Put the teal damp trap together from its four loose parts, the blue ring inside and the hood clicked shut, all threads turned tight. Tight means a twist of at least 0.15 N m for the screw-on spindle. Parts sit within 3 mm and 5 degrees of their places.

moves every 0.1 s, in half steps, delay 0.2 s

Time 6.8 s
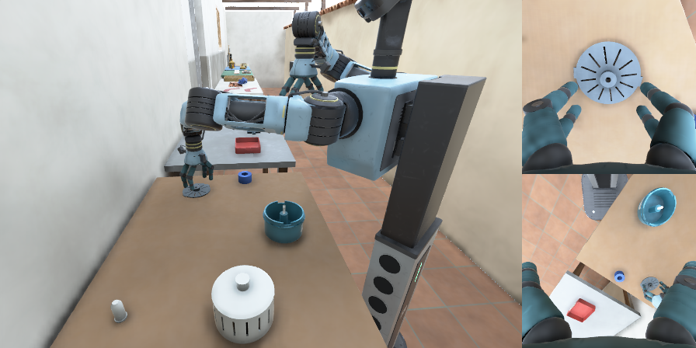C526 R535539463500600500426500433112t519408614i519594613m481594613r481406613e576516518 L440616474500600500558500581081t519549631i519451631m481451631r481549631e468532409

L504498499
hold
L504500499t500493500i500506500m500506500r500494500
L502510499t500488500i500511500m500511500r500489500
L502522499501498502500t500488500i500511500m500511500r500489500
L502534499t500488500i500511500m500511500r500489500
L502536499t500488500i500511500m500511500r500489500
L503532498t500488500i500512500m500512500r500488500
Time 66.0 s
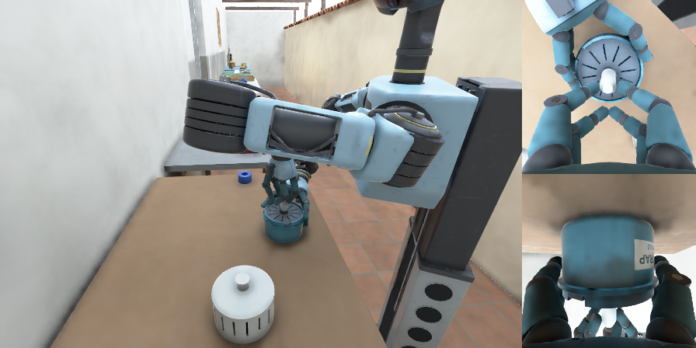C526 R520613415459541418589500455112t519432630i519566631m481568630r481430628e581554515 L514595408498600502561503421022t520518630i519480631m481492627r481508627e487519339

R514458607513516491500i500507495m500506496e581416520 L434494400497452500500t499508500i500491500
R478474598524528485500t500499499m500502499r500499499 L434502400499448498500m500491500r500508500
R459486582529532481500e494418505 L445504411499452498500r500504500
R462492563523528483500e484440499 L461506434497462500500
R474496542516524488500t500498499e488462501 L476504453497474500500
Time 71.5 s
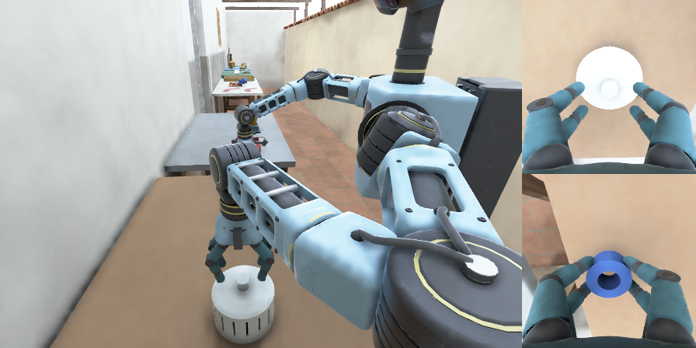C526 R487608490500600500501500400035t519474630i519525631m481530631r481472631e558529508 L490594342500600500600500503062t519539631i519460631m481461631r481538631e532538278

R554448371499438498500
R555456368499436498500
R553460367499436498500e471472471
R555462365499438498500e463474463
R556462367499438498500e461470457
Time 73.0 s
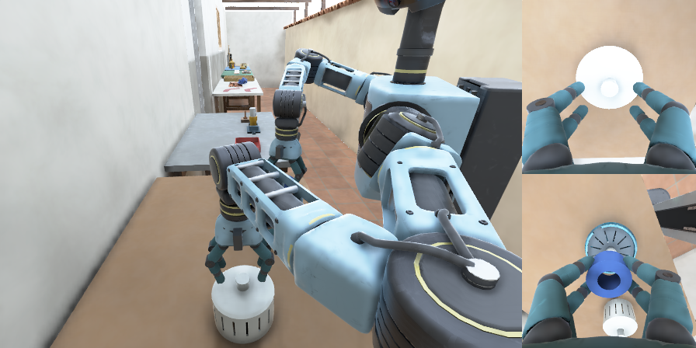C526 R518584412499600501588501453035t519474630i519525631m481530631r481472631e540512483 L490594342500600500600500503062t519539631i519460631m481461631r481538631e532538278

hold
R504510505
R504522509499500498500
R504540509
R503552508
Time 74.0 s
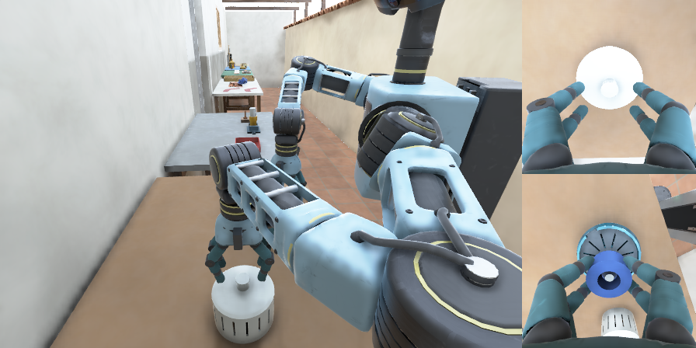C526 R518597412501600499588499453035t519474630i519525631m481530631r481472631e538518483 L490594342500600500600500503062t519539631i519460631m481461631r481538631e532538278

R504522502
hold
R503504500
R503500500
hold
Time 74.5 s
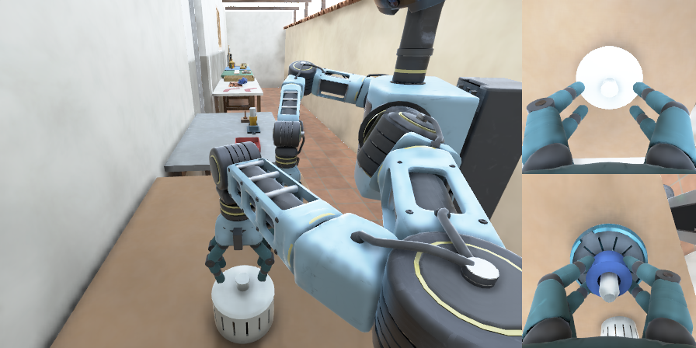C526 R518604412500600499588499453034t519475630i519525631m481530631r481472631e537522482 L490594342500600500600500503062t519539631i519460631m481461631r481538631e532538278

hold
Rt499504499i500493498m500492498r500508498 L504510502t500488500i500512500m500512500r500488500
R503498500t499500500i500499500m500499500r500499500 L504522502
R503496500t500498500i500502500m500502500r500498500 L504534502t500488500i500512500m500512500r500488500
R501488502t500496500i500504500m500504500r500496500 L502538503t500488500i500512500m500512500r500488500
R501464502t500490500i500512500m500510500r500491500 L502532503t500488500i500512500m500512500r500488500
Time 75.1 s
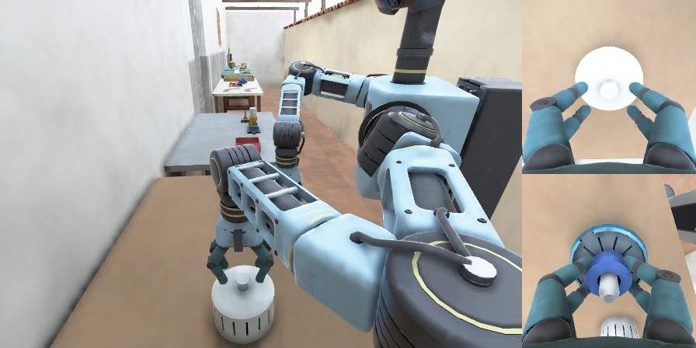C526 R518604412500600499588499453036t519474630i519526631m481531631r481471631e537522482 L491595342500600500600500503047t519531631i519467631m481468631r481532631e532538278

R504434505t500488501i500514500m500511500r500490500 L504524502t500488500i500512500m500512500r500488500
R511406519t500491501i500509500m500505500r500494500 Li500512500m500511500r500489500
R524390539t499497500m500500499 Lt500496499i500506498m500505498r500494498
R538392569m500498500 Lt500496500i500505500m500504500r500496500
R549402593500500500500m500498500 Lt500496499i500505498m500505498r500495498
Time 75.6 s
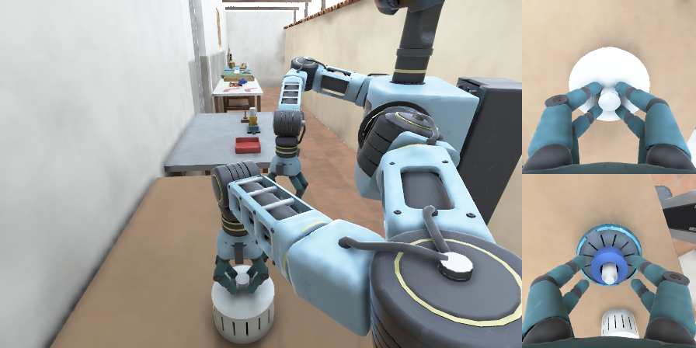C526 R519594413500600499588500453060t519462631i519538631m481541631r481462631e539517484 L491602342500600500600500503015t519514631i519484631m481484631r481515631e531538278

R556418610e603470596 L501498502t500492497i500512496m500511496r500489496
R559428618 Lt500499500i500502500m500501500r500499500e502504499
R562434621 Lt500496499i500506498m500505498r500494498
R562438621 Lt500494498i500509496m500508497r500491496
R561440624 Li500510495m500510496
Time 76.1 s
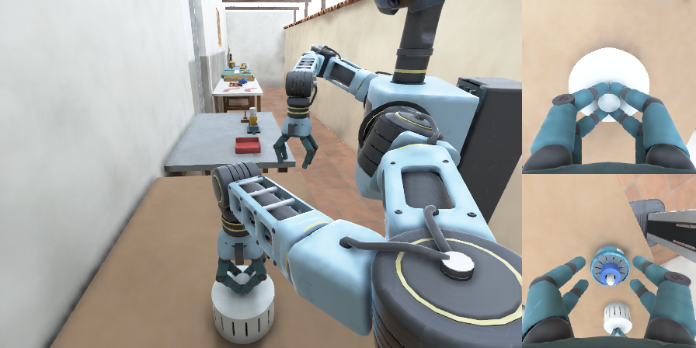C526 R528573433499600498588500453060t518462631i519538631m481538631r481462631e559509503 L491602343500600500600500503000t519508629i519492629m481492629r481507629e531538278

R561442624 Li500509496m500508497
R566444620 Lt500496499i500506498m500506498r500494498
R573446613 Lt500497499i500505498m500504498r500495498
R570454595 Lt499498500i500504499m500503499r500496499
R560464572 Lt499499499i500503499m500502499r500497499
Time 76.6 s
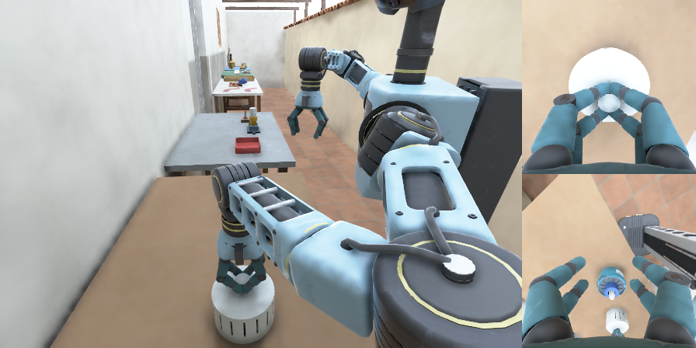C526 R541560459499600498588500453060t518462631i519538631m481538631r481462631e591515518 L491602343500600500600500503000t519507629i519494629m481494629r481506629e531538278

R539480543 Lt499500500i500501500m500501500r500499500
hold
Lt500501500m500500501
Li500500501m500499500r500500501
Lt500501500i500499500
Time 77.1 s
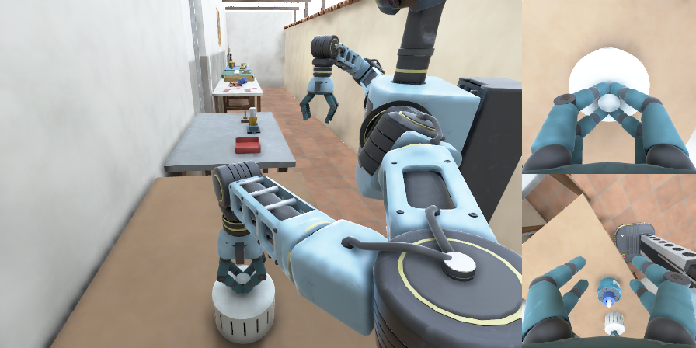C526 R552553474499600499588500453060t518462631i519538631m481538631r481462631e609523519 L491602343500600500600500503000t518508630i519493630m481493629r481507630e531538278

L503494500t500498500i500501500m500501500r500499500
L500466503500504500500t500494499i500507497m500507498r500493497
L493430510500510500500t500490496i500513493m500513494r500487493
L490396530500520500500t500489494i500517491m500516491r500483491
L492380553500530500500t500489495m500516492
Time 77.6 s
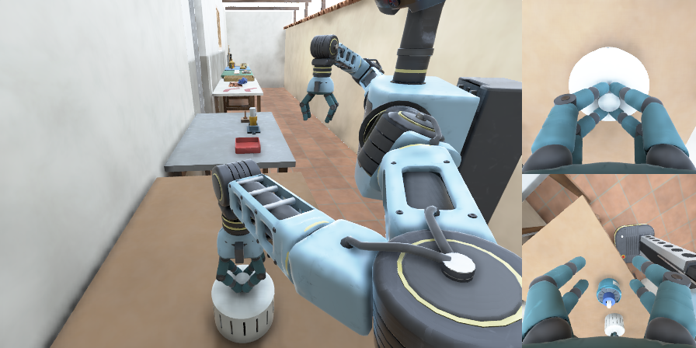C526 R552553474500600499588500453060t518462631i519538631m481538631r481462631e609523519 L491601343500600500600500502000t519507630i519493630m481492630r481507630e531538278

L500382582500540500500
L513396605500548500500e404426558
L532416621500552500500t500499502i500501502m500501502r500499502e401414578
L546434627499554498500e407408590
L563450630499556498500i500503501m500502501r500498501
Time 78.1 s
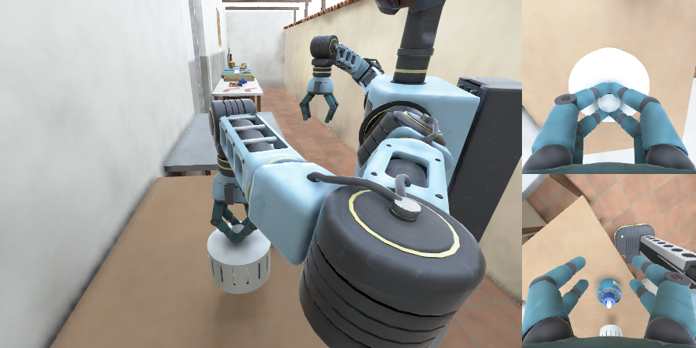C526 R552553474500600499588500453060t518462631i519538631m481538631r481462631e608523519 L489577356500600500598500479000t519505630i519494629m481494629r481506629e517529285

L573462630500556500500t499494497i500508496m500508496r500492496
L580468630502554499500t499491495i500513494m500513494r500487494
L580472630503550498500t499488494i500517491m500517491r500483491e451436635
L579478631503544498500t500486493i500521489m500520489r500479489e462442644
L576484628502538499500m500520489e476452647
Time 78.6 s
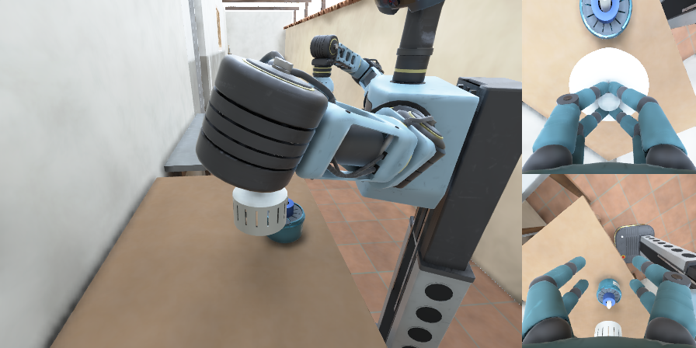C526 R552553474500600499588500453060t518462631i519538631m481538631r481462631e609522519 L502566384499600498581500441000t519505631i519493631m481494631r481506631e499511308

L566498610502526499500e486470629
L553510585e493486602
L531512549e497496560
hold
L504502502
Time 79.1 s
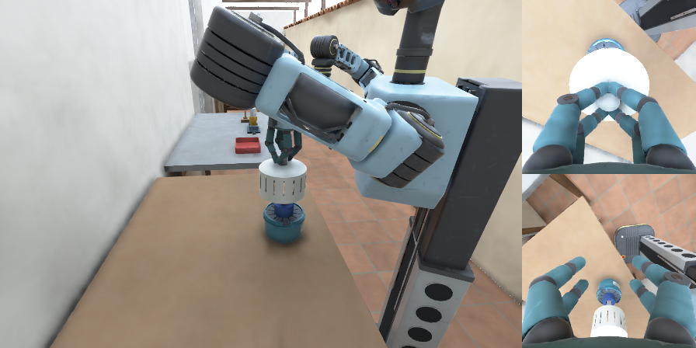C526 R552553475500600499588500453060t518462631i519538631m481538631r481462631e609523519 L517563410499600498563499423000t519505631i519494631m481494631r481505631e493501338

hold
L502500499502500499500
L502502499
L503512498503500500500
L504528495506500501500
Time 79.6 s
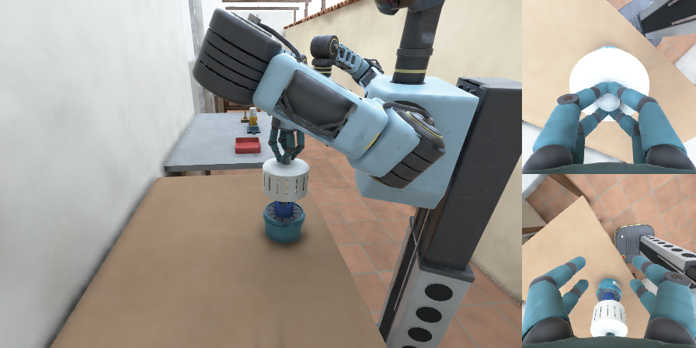C526 R552553474500600499588500453060t518462631i519538631m481538631r481462631e609523519 L518565412499600499563499423000t519505631i519494631m481494631r481505631e493501342

L502550493
L501566494
L502570496
L503566498e491520514
L503552498
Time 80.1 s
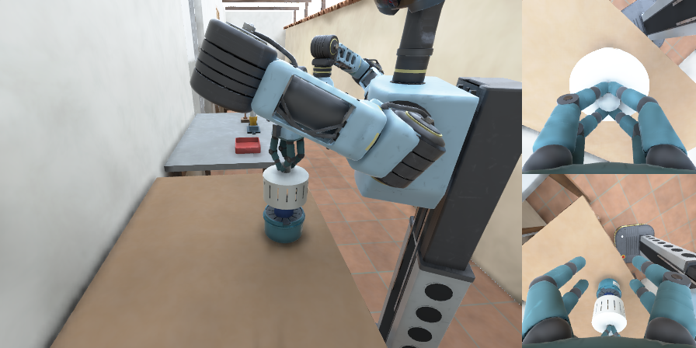C526 R552553474500600499588500453060t518462631i519538631m481538631r481462631e609523519 L518572412499600501563501423000t519505631i519494631m481494631r481505631e491504341

L500538497501500502500
L502528496
L500522497
hold
L500506497
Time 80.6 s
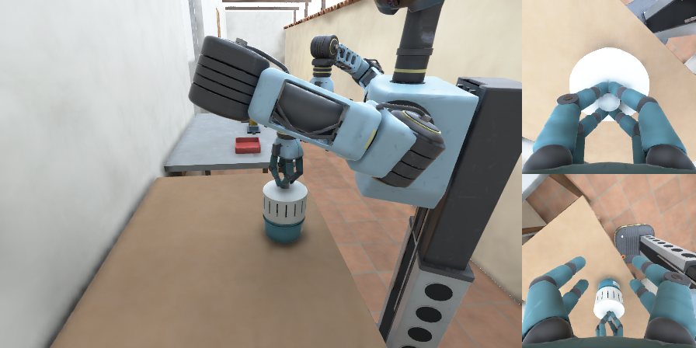C526 R552553474500600499588500453060t518462631i519538631m481538631r481462631e609523519 L519584412499600501563501423000t519505631i519494631m481494631r481505631e490508344

hold
hold
L502508499
L502518499
L502524499
L500524497
